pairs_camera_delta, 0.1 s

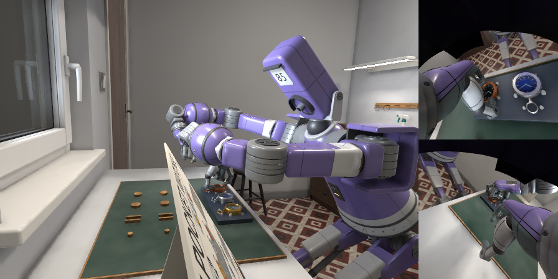R -88 94 1028, -2 99 15, 54 14 -83, 34, tips 15 13 110, 16 81 110, 7 43 74, -10 40 66. L 33 175 865, -3 99 15, -82 6 -56, 28, tips 19 -17 107, 16 -76 107, 6 -45 63, -10 -43 56. Base. Camera 1114, 3 -99 -15

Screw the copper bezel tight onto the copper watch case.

R: position x=+0 y=+0 z=+0 grip=+1 thumb thumb_x=+0 thumb_y=+0 thumb_z=+0 index index_x=+1 index_y=+0 index_z=-1 middle middle_x=+0 middle_y=+0 middle_z=+0 ring ring_x=+0 ring_y=+0 ring_z=+0 | L: position x=+1 y=-2 z=+1 rotation rx=-0.2 ry=+0.4 rz=+0.0 grip=+1 thumb thumb_x=+0 thumb_y=+1 thumb_z=+0 index index_x=+0 index_y=-2 index_z=+0 middle middle_x=+0 middle_y=+0 middle_z=+0 ring ring_x=+0 ring_y=+0 ring_z=+0 | base forward=+0 left=+0 turn_left=+0.0
